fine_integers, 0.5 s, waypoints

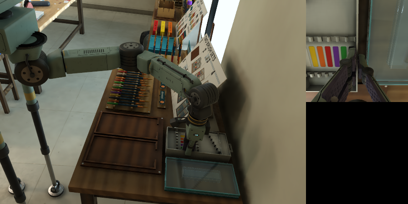R 818 -141 846, 0 0 -100, 0 -100 0, 2. Base. Camera 661 -756 1517, 1 79 -61, 99 6 10
81815,-14085,84584,31414,-56,-41,197,0,0,0

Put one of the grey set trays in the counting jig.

80276,-14129,86692,31411,-54,-37,23,1,3,1
